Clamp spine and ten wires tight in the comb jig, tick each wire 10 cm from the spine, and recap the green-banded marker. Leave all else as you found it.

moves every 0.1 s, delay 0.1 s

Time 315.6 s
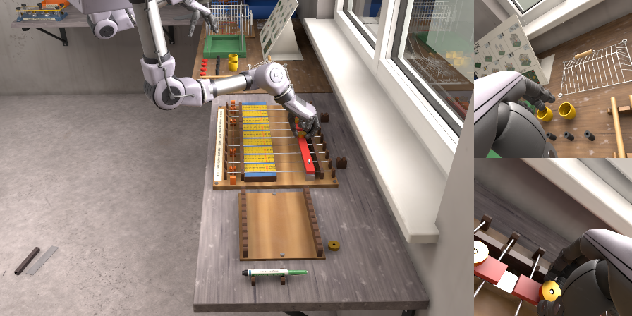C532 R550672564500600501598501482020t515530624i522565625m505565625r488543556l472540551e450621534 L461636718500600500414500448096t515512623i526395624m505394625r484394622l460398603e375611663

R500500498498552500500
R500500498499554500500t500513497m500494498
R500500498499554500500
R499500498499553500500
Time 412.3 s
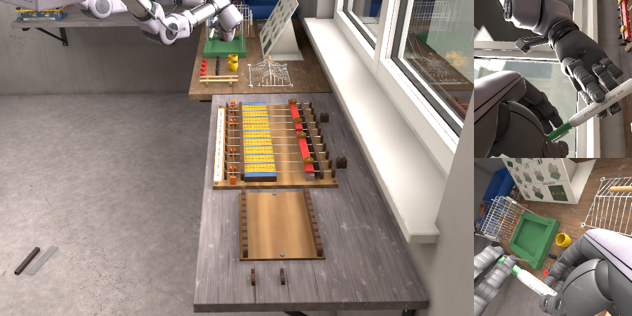C532 R474630710426522563563555555007t515536624i521559625m505558625r488543555l472540551e439599604 L475616721579551534443540572015t515468625i522439626m505438625r489460567l473463559e372595663

Lt500495500i500502500m500505500
Lt500500499i500501499m500505500
Lt500492497i500506498m500503498r500500499
Lt502481493i499512496m500507496r500500497l500499498
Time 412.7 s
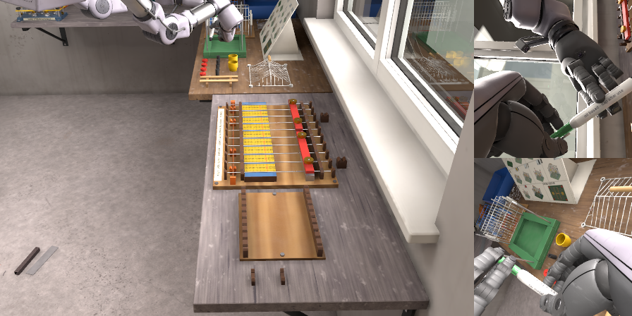C532 R474630710426522563563555555007t515537624i521559625m505558624r488543555l472540551e439599604 L475616721579551534443540572010t515466625i522441626m505442626r489460567l473463559e372595663

Lt503470487i499516494m500511493l500500497
Lt504470486i499516493m500513493r500500497
Lt504471487r500500497l500500498
Li499517493r500500497l500500498
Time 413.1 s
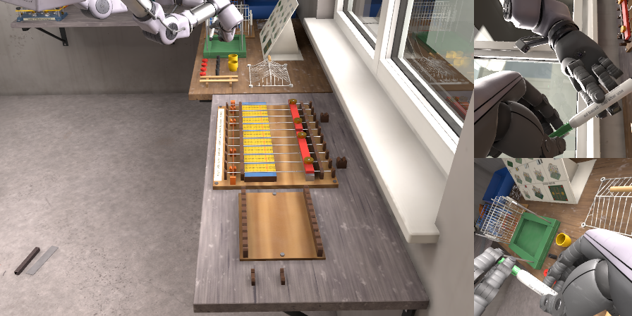C532 R474630710426522563563555555007t515537624i521559625m505558624r488543555l472540551e439599604 L475616721579551534443540572007t514463624i521442625m505442625r489460563l473463557e372595663

Lr500500497l500500498
Lr500500497l500500498
hold
R500501499 Lr500499497l500499498
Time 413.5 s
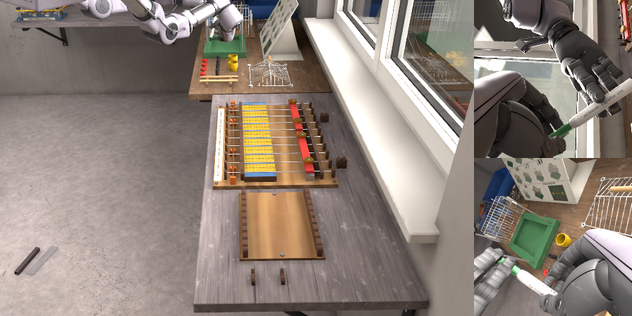C532 R474630710426522563563555555007t515537624i521559625m505558624r488543555l472540551e439599604 L475616721579551534443540572007t514464624i521442625m505442625r489460559l473463554e372595663

R499503497
R498505496
R498507495 Lr500499499l500499498
R498507495
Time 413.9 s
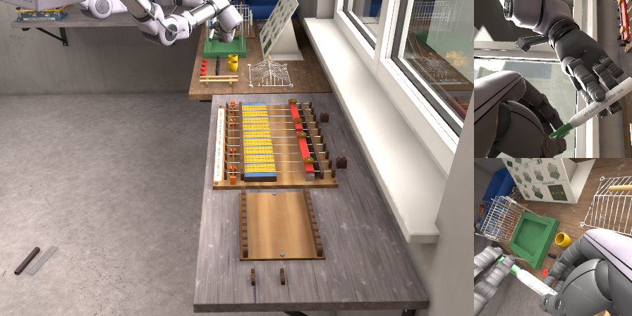C532 R473631709426522564563554555007t515537624i522559625m505558624r488543555l472540551e439599603 L475617721579551534443540572007t515464624i521442625m505442625r488459557l473462553e372595663

R498508494
R499503497
Lt505471487r500499499l500499500
R500500500
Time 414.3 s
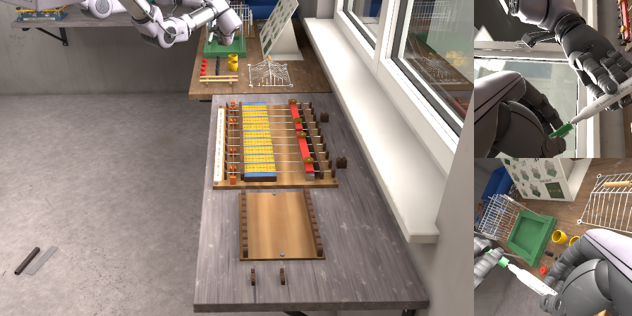C532 R473633708426522563563555555007t515537624i521559625m505558624r488543555l472540551e438601602 L475616721579551534443540572007t515464624i521442625m505442625r488458556l472461551e372595663

hold
hold
R499506495499499499500t503525489m500488494 Lt504473488i499516494m500512494
R498513490498498498500t503523491i499486495m500489495 Lt504474489i499515494m500511494
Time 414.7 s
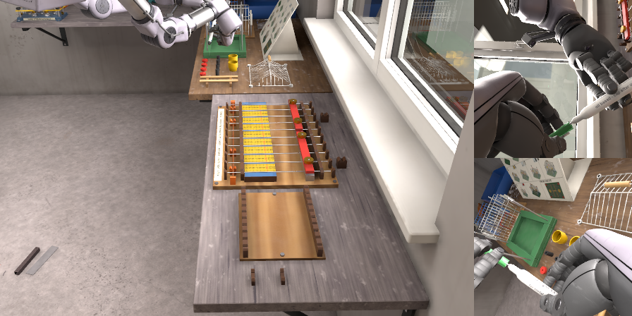C532 R473633707426522563563555555007t515537624i521559625m505558624r488543555l472540551e438601601 L475616721579551534443540572007t515464624i521442625m505442625r488457555l472460551e372595663

R496520485 Lt504475490m500511495
R496523480498499498500t503522491i499487495 Lt504476490m500510495
R505519469489498493500m500490495 Li499514495
R516512460479498487500i499488495 Lt504477491
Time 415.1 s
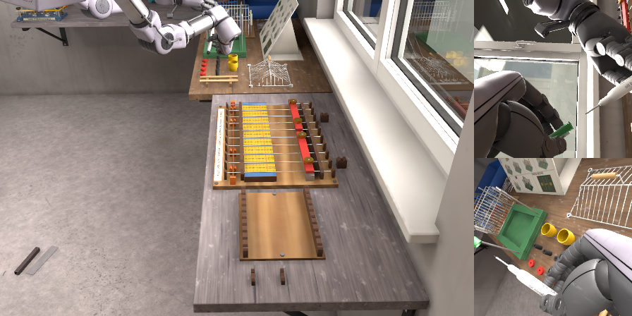C532 R471642699425528560564555554007t515536624i521559625m505558625r488543555l472540551e436604597 L475616721579551534443540572007t515464624i521442626m505442625r488457555l472460551e372595663

R524505459474498484500t503521492
R527501459471498483500 Lm500509496
R528499460470497482500
R527499461470497482500
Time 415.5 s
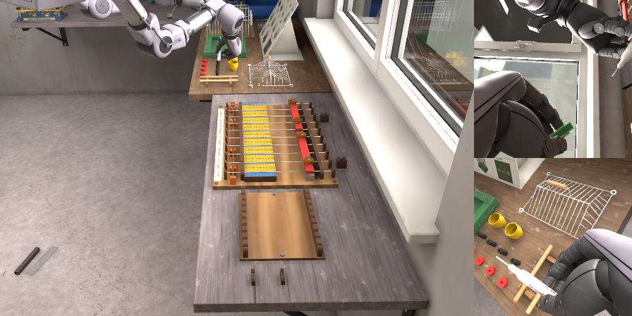C532 R482646681435565540576555534007t515536624i521559625m505558625r488543555l472540551e435606595 L475616721579551534443540572007t516464624i521442626m505442625r488457555l472460551e372595663

R526500461469497482500
R527500460469497482500
R527501461469498482500
R526502462469498482500
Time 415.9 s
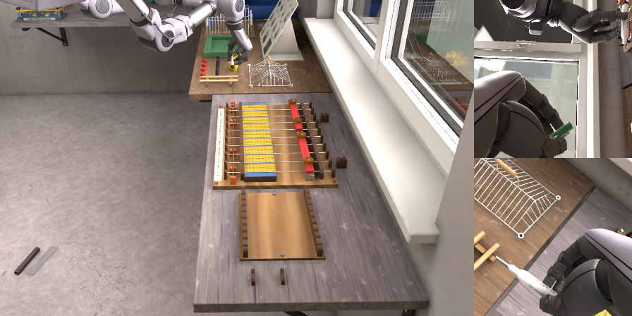C532 R495647662455589503589544515007t515536624i521559625m505558625r488543555l472540551e436603599 L475616721579551534443540572007t516464624i521442626m505442625r488457555l472460551e372595663

R526503461469497482500
R526503461470497482500
R527504460470497482500
R526506461470497482500
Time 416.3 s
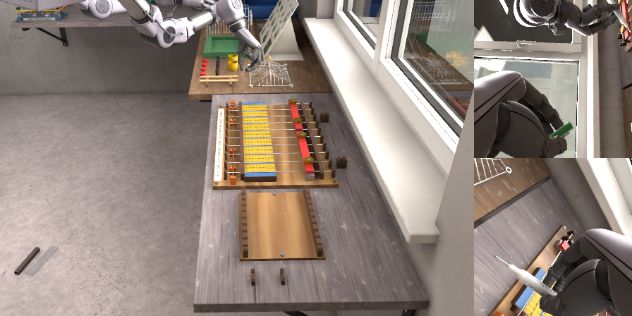C532 R507649644480590461597523503007t515536624i521559625m505558625r488543555l472540551e437601602 L475616721579551534443540572007t516464624i521442626m505442625r488457555l472460551e372595663

R523514463472497483500
R520522468477498486500
R511524480487499492500
R505521491
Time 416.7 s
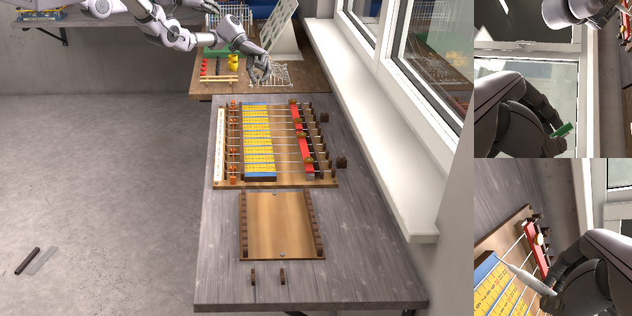C532 R517655628500572430600502502007t515536624i521559625m505558625r488543555l472540551e441600601 L475617721579551534443540572007t516464624i521442626m505442625r488457555l472460551e372595663

R500513498
R500505499 Lt502478491
hold
hold
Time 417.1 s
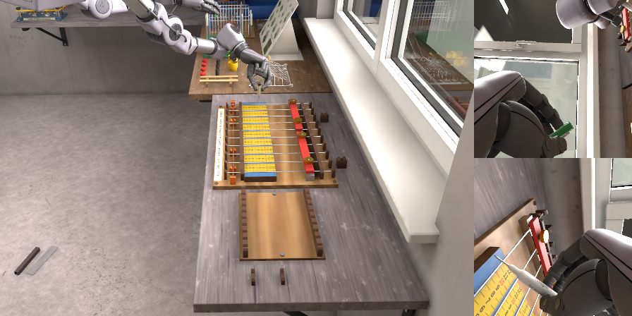C532 R518660626501571429600500502007t515536624i521559625m505558625r488543555l472540551e442599601 L475616721579551534443540572007t515464624i521442626m505442625r488457555l472460551e372595663

R500503499
R500507497
R501508495
R502507493
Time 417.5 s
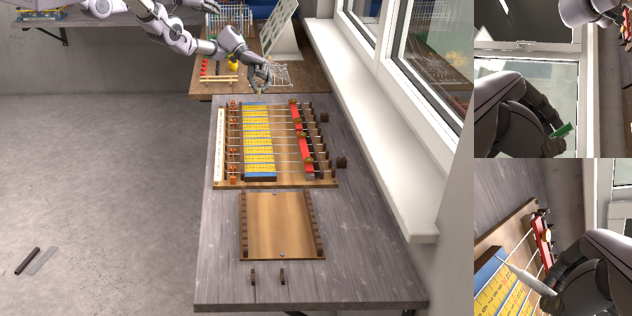C532 R518661625501571429600500502007t515536624i521559625m505558625r488543555l472540551e443599601 L475616721579551534443540572007t515464624i521442626m505442625r488457555l472460551e372595663

R501504488
R500502483
R499500481
R500500482
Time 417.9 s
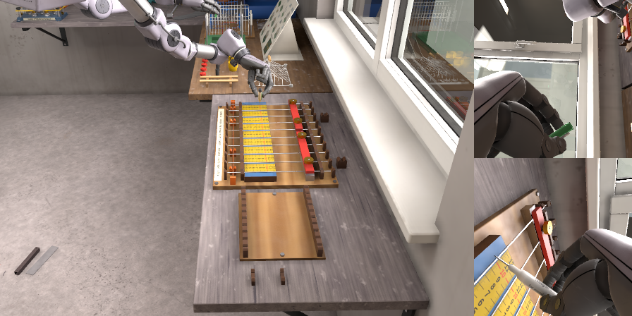C532 R518663620501571430600500502007t515536624i521559625m505558625r488543555l472540551e442602597 L475616721579551534443540572007t515464624i521442626m505442625r488457555l472460551e372595663

R501500483
R501500482
R500500482
R500500482
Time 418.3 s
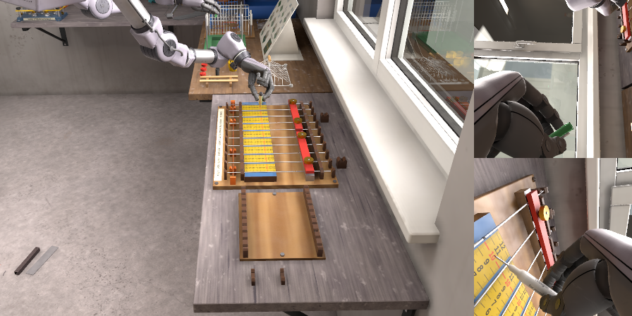C532 R518663612501571430600500502007t515536624i521558625m505558625r488543555l472540551e439608590 L475616721579551534443540572007t515464624i521442626m505442625r488457555l472460551e372595663

R500499482
R500500482
R500500482499500500500
R500500482 Lt504478491
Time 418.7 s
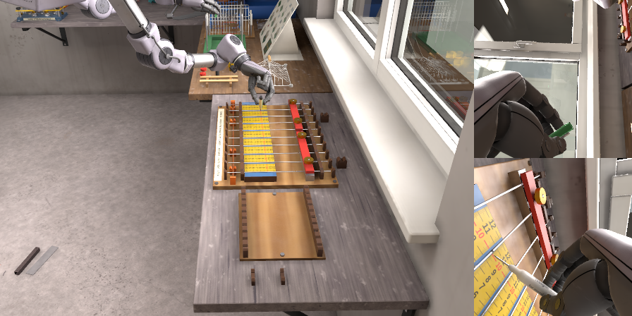C532 R518663604501571430600500502007t515536624i521558625m505558625r488543555l472540551e437612583 L475616721579551534443540572007t515464624i521442626m505442625r488457555l472460551e372595663

R501500482
R500500482
R500500483
R500500482
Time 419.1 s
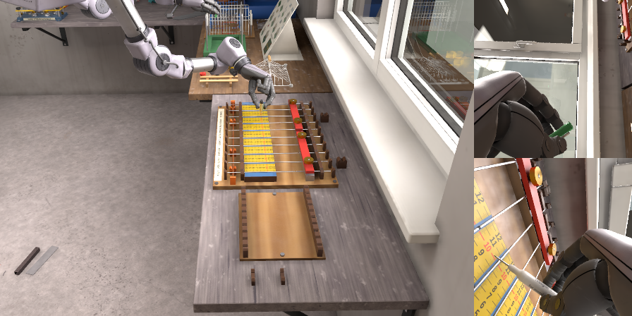C532 R519663596501571429600500502007t515536624i521558625m505558625r488543555l472540551e436614576 L475616721579551534443540572007t515464624i521442626m505442625r488457555l472460551e372595663

R501500482
R500500482
R500500482
R501500483
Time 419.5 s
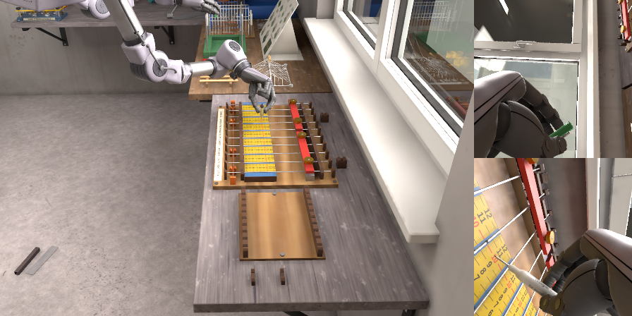C532 R519663588501571429600500502007t515536624i521558625m505558625r488543555l472540551e435616569 L475616721579551534443540572007t515464624i521442626m505442625r488457555l472460551e372595663

R500500483m500491496
R500500482
R500500482
R500500482
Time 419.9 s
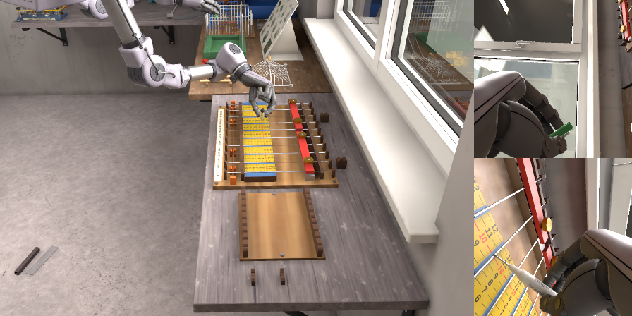C532 R519663581501570429600500502007t515536624i521559625m505558625r488543555l472540551e434618562 L475616721579551534443540572007t515464624i521442626m505442625r488457555l472460551e372595663

R501499482
R501500482
R501500482
R500500482
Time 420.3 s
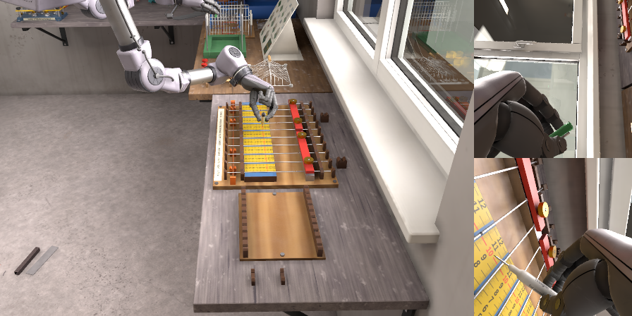C532 R519663573501570429600500502007t515536624i521559625m505558625r488543555l472540551e434618554 L475616721579551534443540572007t515464624i521442626m505442625r488457555l472460551e372595663

R500500482
R500500482
R500500482
R500500482
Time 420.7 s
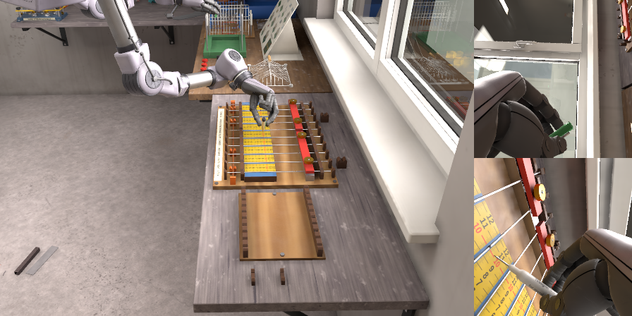C532 R519663565501570429600500502007t515536624i521559625m505558625r488543555l472540551e434618547 L475616721579551534443540572007t515464624i521442626m505442625r488457555l472460551e372595663

R500500482
R501499482
R500500482
R500500482
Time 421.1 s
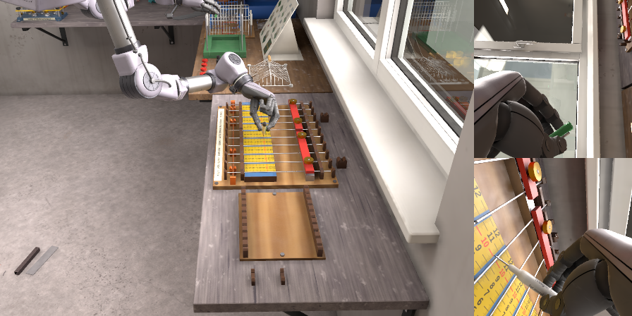C532 R520663557501571429600500502007t515536624i521559625m505558625r488543555l472540551e434617539 L475616721579551534443540572007t515464624i521442626m505442625r488457555l472460551e372595663

R500500482
R501500482
R501500483
R500500482
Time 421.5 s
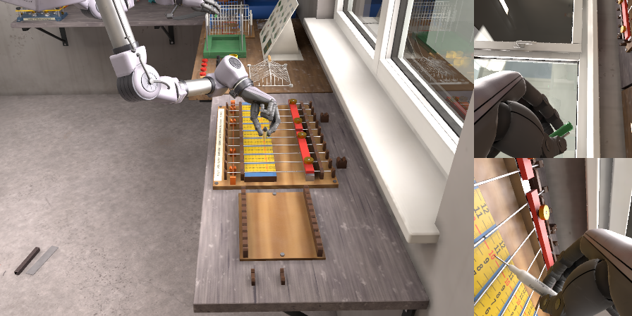C532 R520663549501570429600500502007t515536624i521559625m505558625r488543555l472540551e434615531 L475616721579551534443540572007t515464624i521442626m505442625r488457555l472460551e372595663

R500500482
R500500481
R500500482
R500499484
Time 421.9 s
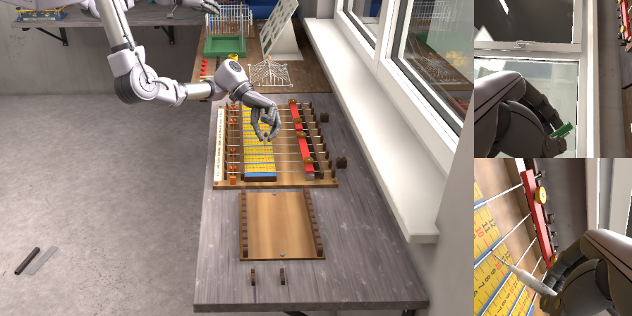C532 R520663541501570429600500502007t515536624i521559625m505558625r488543555l472540551e435612523 L475616721579551534443540572007t515464624i521442626m505442625r488457555l472460551e372595663

R500500490
hold
hold
hold
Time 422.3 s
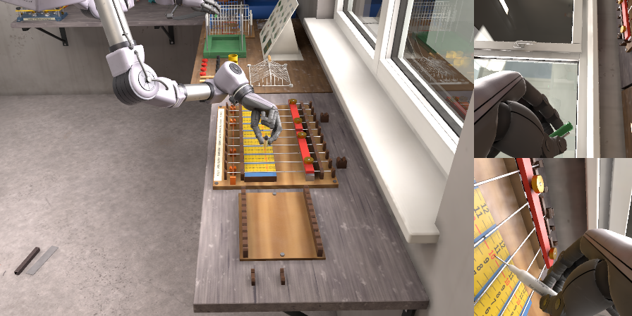C532 R520663538501570429600500502007t515536624i521559625m505558625r488543555l472540551e435610518 L475616721579551534443540572007t515464624i521442626m505442625r488457555l472460551e372595663

R500500492
R500500485
R501499481
R501499482
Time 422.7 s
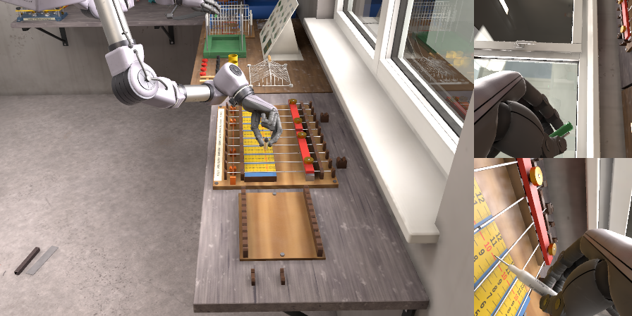C532 R520663534501570429600500502007t515536624i521559625m505558625r488543555l472540551e436609515 L475616721579551534443540572007t515464624i521442626m505442625r488457555l472460551e372595663

R500500482
R500500482
R500500482
R501500482
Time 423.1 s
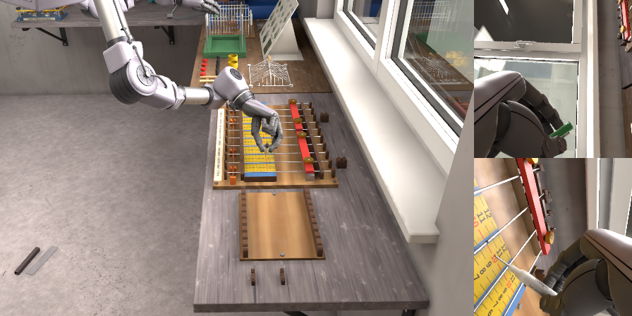C532 R520663526501570429600500502007t515536624i521559625m505558625r488543555l472540551e437604508 L475616721579551534443540572007t515464624i521442626m505442625r488457555l472460551e372595663

R500500482
R500500482
R500500482
R500500482
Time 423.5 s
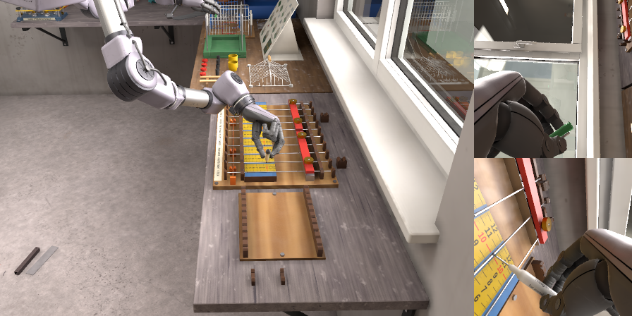C532 R520663518501571429600500502008t515536624i521559625m505558625r488543555l472540551e438599501 L475616721579551534443540572007t515464624i521442626m505442625r488457555l472460551e372595663

R501499482
R500500482
R500500482
R500500483
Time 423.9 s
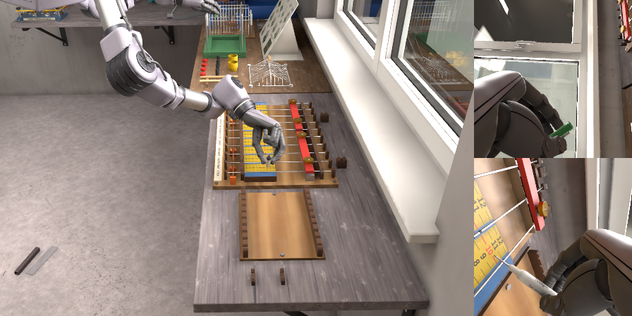C532 R520663510501570429600500502008t515536624i521559625m505558625r488543555l472540551e440593495 L475616721579551534443540572007t515464624i521442626m505442625r488457555l472460551e372595663

R501500483
R501498483
R500493487
R500488493
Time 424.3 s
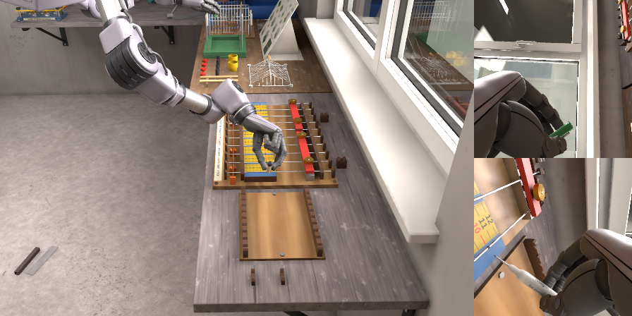C532 R521662502501570429600500502008t515536624i521559625m505558625r488543555l472540551e442586490 L475616721579551534443540572007t515464624i521442626m505442625r488457555l472460551e372595663

R500491497 Lt503479492i499515494
hold
hold
hold
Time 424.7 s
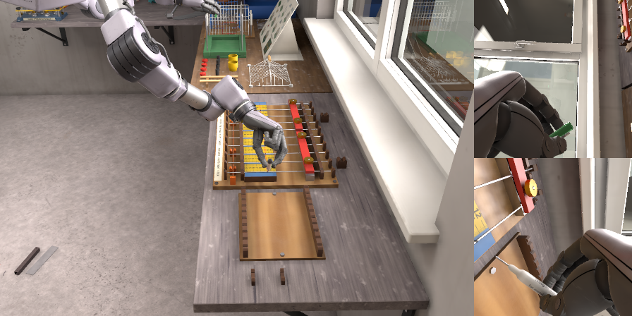C532 R521659501501570429600500502008t515536624i521559625m505558625r488543555l472540551e445580487 L475616721579551534443540572007t515464624i521442626m505442625r488457555l472460551e372595663

R500489502501500500500
R498480508503500501500
R495481526507500505500
R489489547512501508500
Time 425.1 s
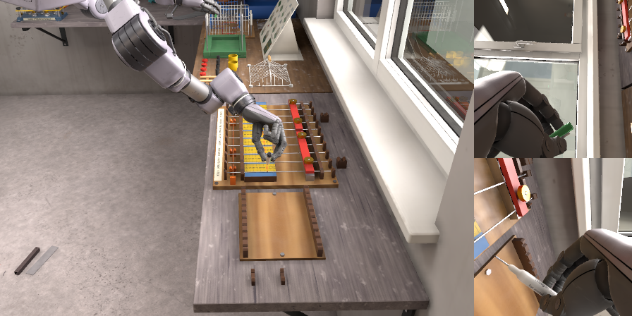C532 R520654504500573431600501502007t515536624i521559625m505558625r488543555l472540551e450573485 L475616721579551534443540572007t515464624i521442626m505442625r488457555l472460551e372595663

R486494557514502509500
R485495559515502509500
R486495561515501509500
R486496561515501510500
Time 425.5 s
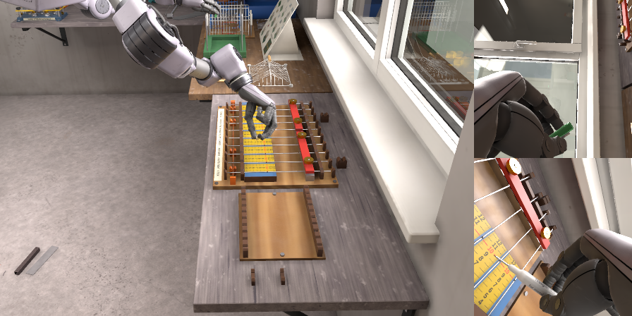C532 R513652529489585448599514502007t515536624i521559625m505558625r488543555l472540551e454573488 L475616721579551534443540572007t515464624i521442626m505442625r488457555l472460551e372595663

R486497560515501510500
R486497560516501509500
R486497559516502509500
R486497561516502509500
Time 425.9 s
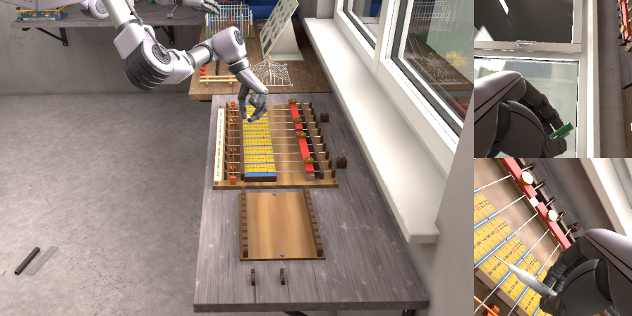C532 R507650556476592469596527505007t515536624i521559625m505558625r488543555l472540551e450591499 L475616721579551534443540572007t515464624i521442626m505442625r488457555l472460551e372595663

R487497559515501509500
R486498560515501509500
R486498560515501509500
R486498559516501509500
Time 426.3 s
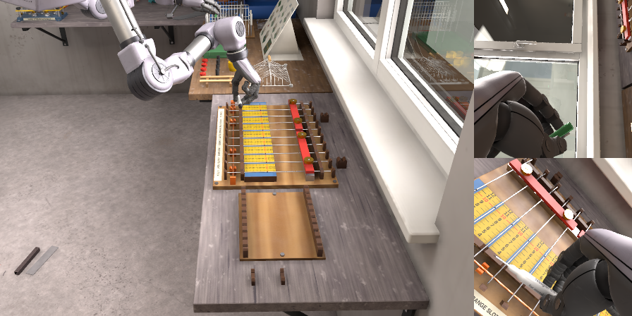C532 R500649583462592490592538511007t515536624i521559625m505558625r488543555l472540551e445607518 L475616721579551534443540572007t515464624i521442626m505442625r488457555l472460551e372595663

R486497558516502509500
R486498558515502509500
R486498561515501509500
R486498560515501509500
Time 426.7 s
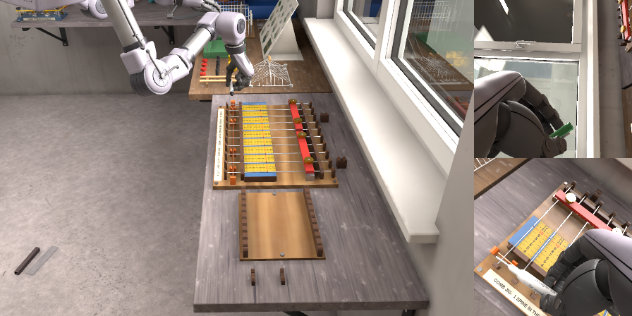C532 R493648610450586512586548519007t515536624i521559625m505558625r488543555l472540551e441615538 L475616721579551534443540572007t515464624i521442626m505442625r488457555l472460551e372595663

R486498559516502509500
R486499558516502509500
R486499560516502509500
R486499560515501509500
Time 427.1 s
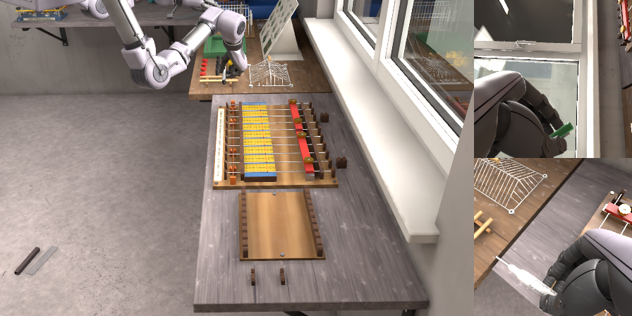C532 R486647636439573531579554529007t515536624i521559625m505558625r488543555l472540551e437617557 L475616721579551534443540572007t515464624i521442626m505442625r488457555l472460551e372595663

R486499559515501509500
R485499560516502509500
R485500560516502509500
R486500560515502509500
